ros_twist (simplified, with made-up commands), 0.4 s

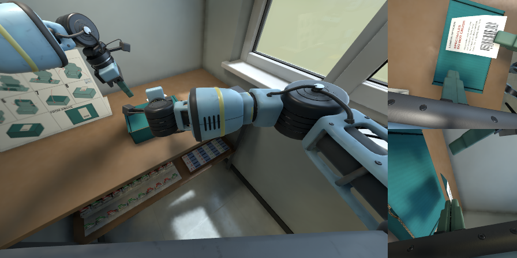R 627 120 160, 90 26 -35, 32 15 94, 0. L 655 229 167, 11 -25 -96, -90 -43 1, 0. Base. Head -2 49. Camera 210 -3 453, 66 -3 -75, -4 -100 0

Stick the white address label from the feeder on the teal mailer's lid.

right_twist: {linear: {x: 0.002, y: -0.002, z: -0.050}, angular: {x: 0.00, y: 0.00, z: 0.00}}
right_gripper: {position: 0.000}
left_twist: {linear: {x: 0.000, y: 0.000, z: 0.000}, angular: {x: 0.00, y: 0.00, z: 0.00}}
left_gripper: {position: 0.000}
cmd_vel: {linear: {x: 0.000, y: 0.000}, angular: {z: 0.000}}
head: {pan: 0.00, tilt: 0.00}
